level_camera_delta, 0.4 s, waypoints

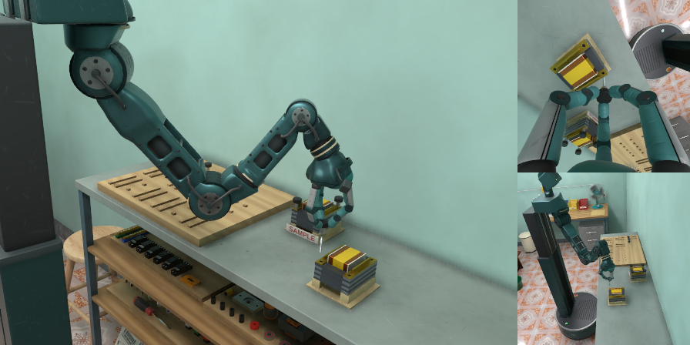R 169 489 985, 0 100 0, -96 0 29, 18, tips 0 -17 152, 15 9 152, -16 9 152. Base. Camera 665, 2 36 93, 100 -5 0

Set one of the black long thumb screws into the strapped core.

R502504496499501499485t500514493i482490489m518490489
